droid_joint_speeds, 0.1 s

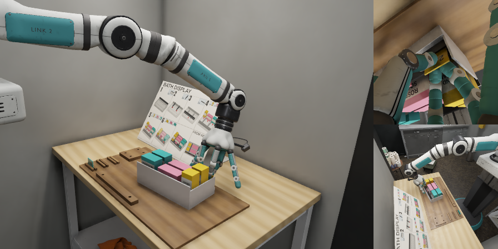R joints 22 85 38 -10 80 162, 624 -270 72, -41 -1 -91, -91 0 41, 7, tips 0 -10 146, 95 -31 143, 8 9 147, -8 9 148, -91 -29 144. Torso joints 885. Base. Camera -63 -767 518, 72 62 -32, 67 -74 4

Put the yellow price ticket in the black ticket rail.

[0.00, -0.02, -0.01, 0.00, 0.03, 0.00, 0.94, 0.000, 0.000, 0.000, 0.014, -0.002, -0.012, 0.000, 0.000, 0.000, 0.000, 0.000, 0.000, -0.012, -0.008, -0.006, 0.001, 0.000, 0.000, 0.00]
